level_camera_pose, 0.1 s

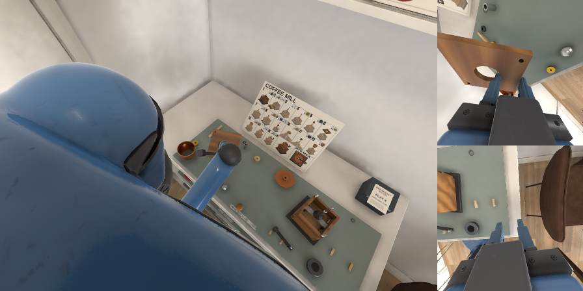R 525 707 -94, 16 97 20, 79 0 -61, 32. L 4 711 409, -15 86 48, -26 44 -86, 40. Base. Camera 882, 0 84 54, 100 0 0
R631677226516597520579500439032 L501678352485586548474544414040 B500500500

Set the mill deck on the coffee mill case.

R631677227 L515671346495592538507538408030
